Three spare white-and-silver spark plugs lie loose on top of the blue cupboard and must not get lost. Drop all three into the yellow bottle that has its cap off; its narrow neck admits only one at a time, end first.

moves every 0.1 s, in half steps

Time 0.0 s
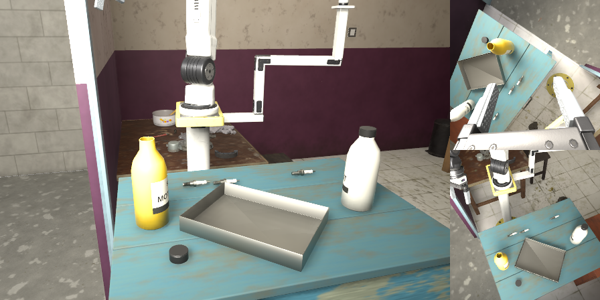C519 R437488455490591460420517558068

R500500500500500500472
R503508497501502498500
R509518492504506498500
R521540484507512498500
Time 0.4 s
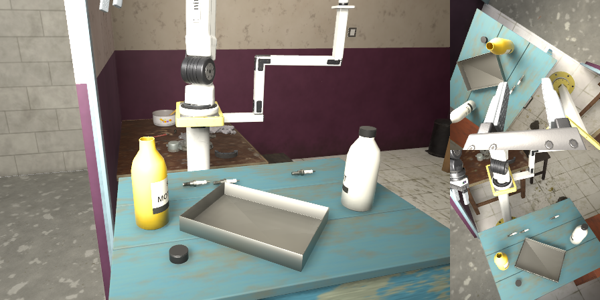C519 R438490454489592462422516561040

R535562474510518498500
R547578469513522497500
R554584470513522500500
R560586475513520503500
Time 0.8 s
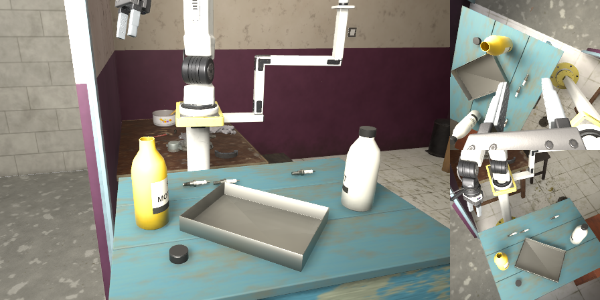C519 R448506448485595472432511573040

R562586479512518505500
R564586483509516505500
R564586489508514506500
R566586496506514508500
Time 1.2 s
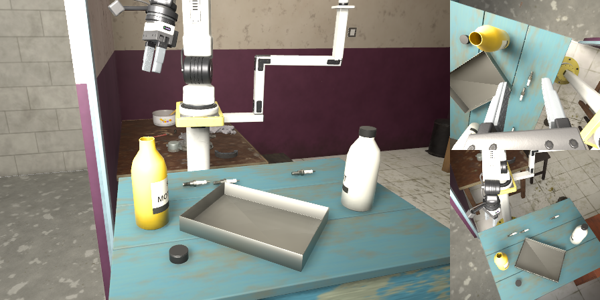C519 R461524445478595480440503580040

R565586500506514508500
R561586504504514508500
R560588509502512510500
R557590513499512510500
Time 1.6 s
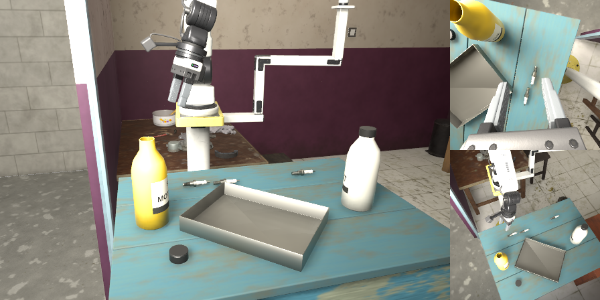C519 R474542446469594485448497585040

R553592518498514512500
R546594523497516510500
R541596526494516510500
R528598529492518509500
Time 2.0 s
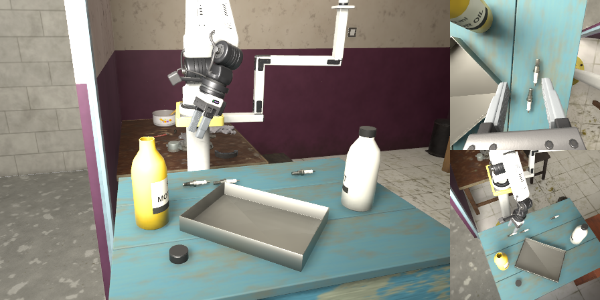C519 R483562451460591486458495591040

R517600530492522509500
R504594529492524506500
R495584527492524504500
R490562521493520502500
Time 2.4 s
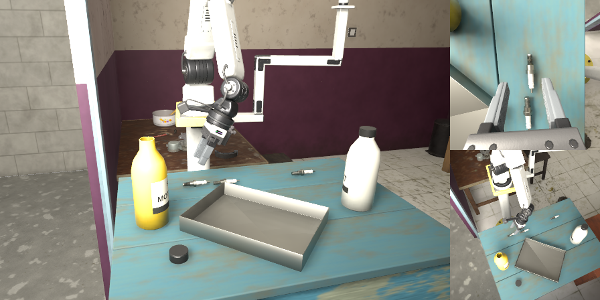C519 R484581457454588488473499596040

R491540514497514500500
R494520508
R496508502500504500500
hold
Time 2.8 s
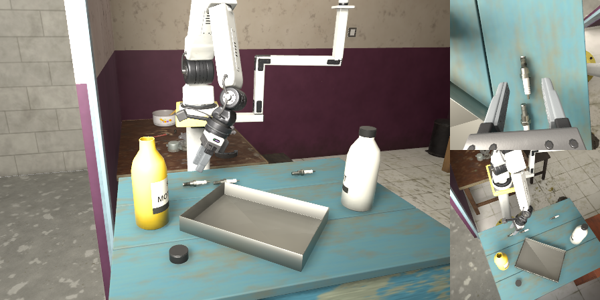C519 R483585458453588490478500598040

hold
hold
R500510500500498500500
R498522499
R496534499500496500500
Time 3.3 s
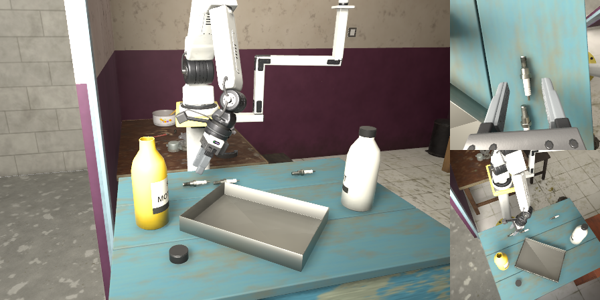C519 R482587458453588489477500597040

R494540498499496502500
R493540499
R496532499
R496522499
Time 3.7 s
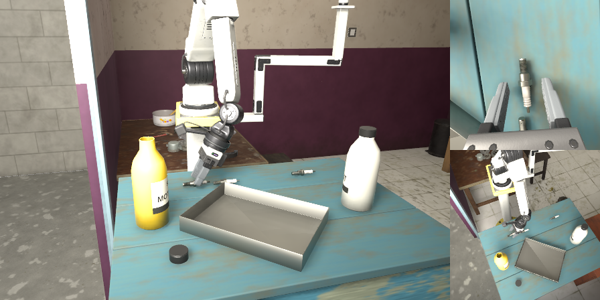C519 R481595458453587488476500597040

R498514499
hold
hold
hold
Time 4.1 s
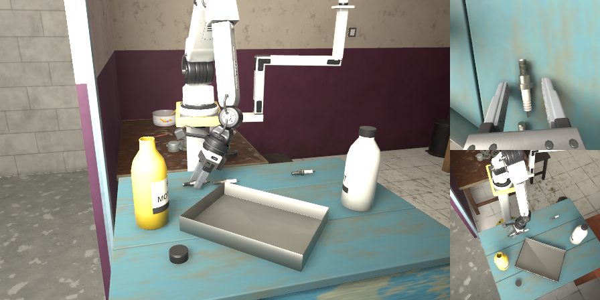C519 R481596457453587488476500597040

R500500500500500500460
hold
hold
hold
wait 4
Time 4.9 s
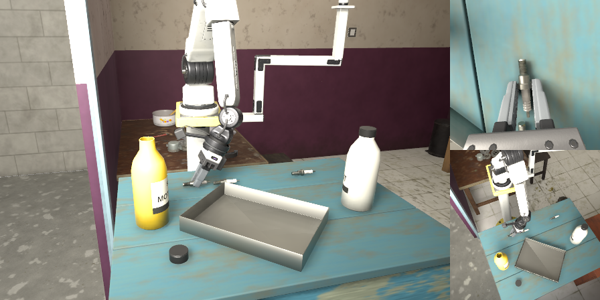C519 R481596457453587488476500597017

R502486501
R504468501500500497500
R507448498497504487500
R508438494498508477500
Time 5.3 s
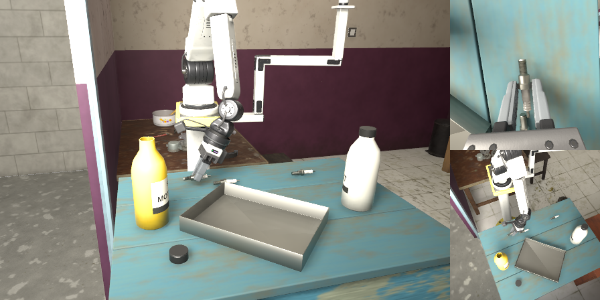C519 R482591457456589488477502597017

R508438491496512471500
R506442490494514466500
R503446487495514465500
R500446482495514465500
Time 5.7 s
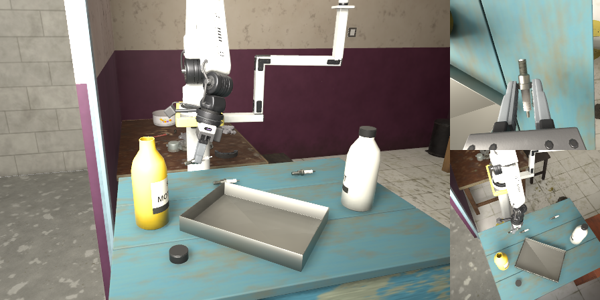C519 R483578455476596488487509599017

R498448477494514464500
R496448476494514464500
R495450475495514465500
R493452474495514465500
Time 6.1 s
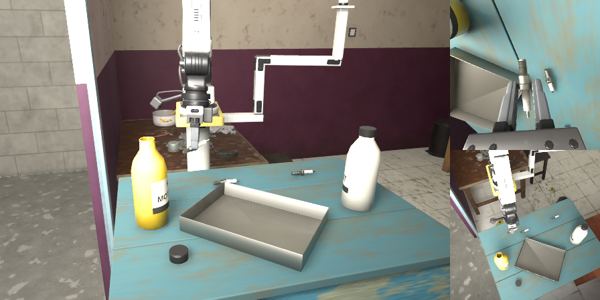C519 R482567451500599485500515599017

R490452471495514465500
R489454470494514464500
R487454466494514464500
R487456463494514464500
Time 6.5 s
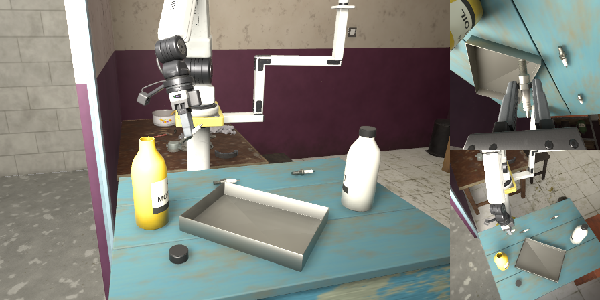C519 R480559445521596481513517598017

R484458463495514465500
R484460463495514465500
R482462462495514465500
R479462459494514464500
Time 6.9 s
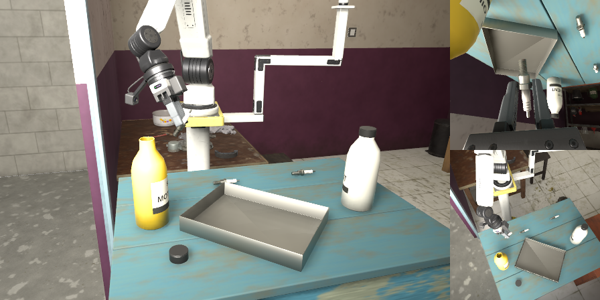C519 R476549436544586473528515595017

R478464458494514464500
R476466457495514465500
R476468457495514465500
R475470455494514466500
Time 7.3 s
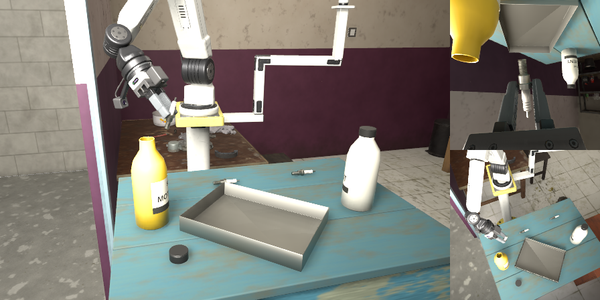C519 R472542427561571465541510591017

R473474454493514465500
R472478453494514466500
R469486450496512471500
R467496452496510476500
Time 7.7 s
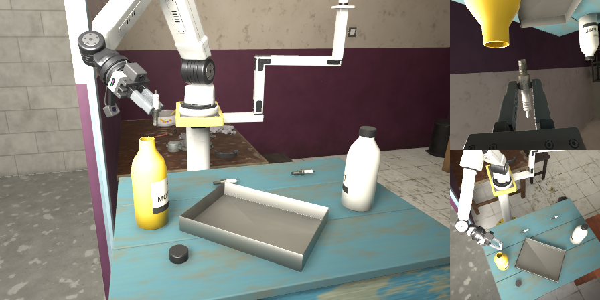C519 R466537419571555457550503587017

R475510464497506485500
R487518481
R495514493
hold
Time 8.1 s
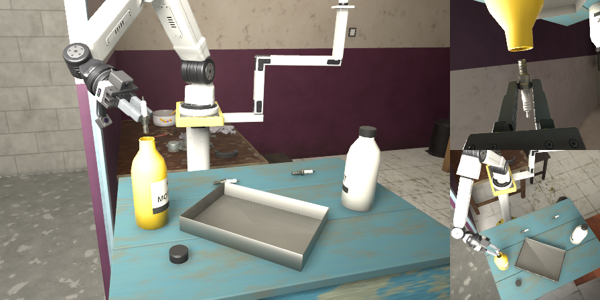C519 R462540413575548453553500585017

hold
hold
R502508501502500501500
R503516500
R503524500
